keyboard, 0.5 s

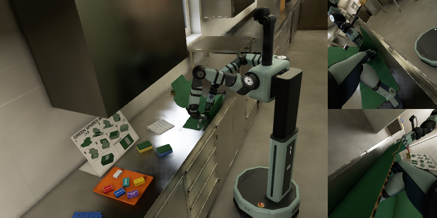R 232 1064 1845, -14 99 6, -49 -2 -87, 81, tips 11 -12 102, 17 89 104, 3 90 104, -10 92 101. L 132 1059 1611, 1 100 -1, -50 0 -87, 81, tips 13 31 89, 18 -110 89, 4 -111 90, -10 -111 88. Base. Camera 1975, -7 48 87, 99 14 0

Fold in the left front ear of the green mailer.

R> thumb 0 -1 0 middle 0 1 1 L> d7 w59
